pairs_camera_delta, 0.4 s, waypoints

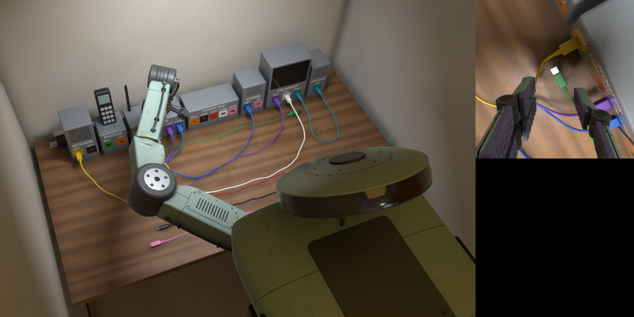R -251 -70 1577, -20 58 79, 10 -79 61, 44. Base. Camera 2123, 6 -61 -79

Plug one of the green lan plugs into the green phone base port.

position x=+11 y=+3 z=+20 rotation rx=+1.0 ry=-15.2 rz=-16.3 | base forward=+0 left=+0 turn_left=+0.0
